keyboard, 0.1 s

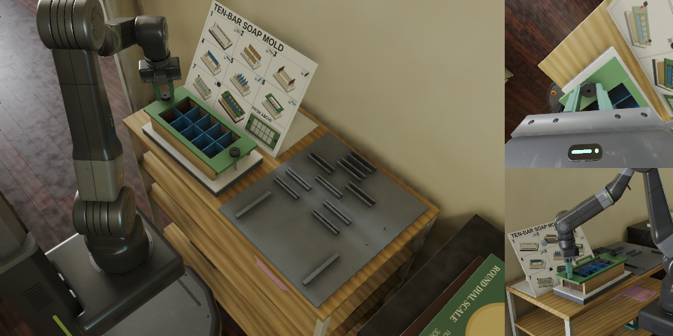R -259 992 1071, 0 100 0, 99 0 15, 28. Base. Camera 1824, 0 78 63, 100 0 0

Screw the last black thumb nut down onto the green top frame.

> r1 w1 z15
